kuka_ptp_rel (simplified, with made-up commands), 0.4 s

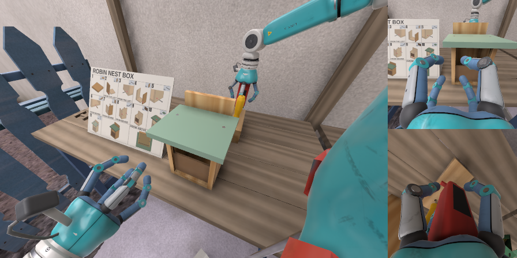R joints 38 82 -62 79 -88 65 -16, 402 -580 1001, 0 0 -100, -93 -35 0, 61, tips 0 -38 122, 37 0 123, 0 36 123, -37 0 123. L joints 20 25 -70 98 -114 -11 -83, 336 -70 1018, 43 -90 0, -63 -30 71, 46, tips 0 30 123, 30 0 123, 0 -29 123, -29 0 123. Torso joints 643. Base. Head -42 38. Camera 140 -57 1250, 59 -53 -62, -67 -74 0

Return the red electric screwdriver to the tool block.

R: PTP_REL {A1 -1.36, A2 -0.36, A3 2.18, A4 -0.04, A5 -0.85, A6 0.80, A7 0.01}
R: GRIP(65.9)
R: SET_thumb({thumb_x 0.0, thumb_y 0.1, thumb_z 1.1})
L: PTP_REL {A1 -0.03, A2 -0.02, A3 0.03, A4 0.02, A5 0.01, A6 0.04, A7 -0.05}
L: GRIP(45.8)
